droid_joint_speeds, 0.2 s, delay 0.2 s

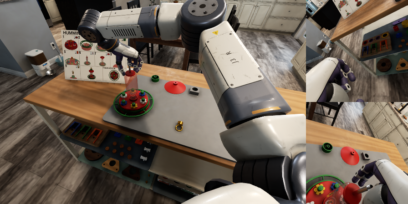R joints 113 23 -116 70 88 -108 131, 632 -254 217, 0 0 -100, -5 -100 0, 43, tips 12 18 124, 24 76 126, 6 77 125, -10 42 56, -22 41 51. L joints 62 92 -76 126 72 -36 16, 450 340 76, 8 -4 -100, -90 42 -9, 23, tips 17 -20 106, 16 -73 108, 6 -44 74, -10 -40 66, -21 -39 59. Torso joints 650. Base. Head -33 44. Camera 120 -45 546, 61 -39 -69, -54 -84 0

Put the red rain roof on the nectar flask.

[0.20, 0.08, 0.06, -0.03, -0.07, -0.10, -0.36, 0.45, 0.000, 0.000, 0.000, -0.005, -0.004, 0.000, 0.000, 0.000, 0.000, 0.000, 0.000, 0.000, 0.000, 0.000, 0.000, 0.00, 0.00, 0.00, 0.00, -0.01, 0.00, 0.01, 0.76, 0.000, 0.000, 0.000, 0.000, 0.000, 0.000, 0.000, 0.000, 0.000, 0.000, 0.000, 0.000, 0.000, 0.000, 0.000, 0.000, 0.000, 0.000, 0.00, 0.00, 0.00]
